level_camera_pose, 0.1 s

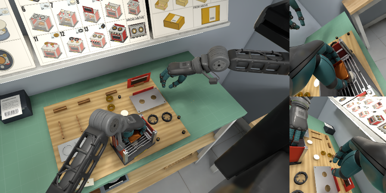R 149 586 526, -26 96 4, -96 -27 11, 15, tips 15 32 125, 24 62 125, 7 62 125, -10 40 66. L 18 698 344, 2 100 2, -79 3 -61, 51, tips 16 -11 124, 23 -77 125, 7 -77 125, -10 -41 61. Base. Camera 798, 7 79 61, 100 -9 0
R537647382474596504404473511015t500500500i500500500m500500500r500500500 L505675336502600502421503439051t500500500i500500500m500500500r500500500 B500500500

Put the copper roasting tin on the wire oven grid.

L505678336502600502421503439036t500495500i501503499m500502499
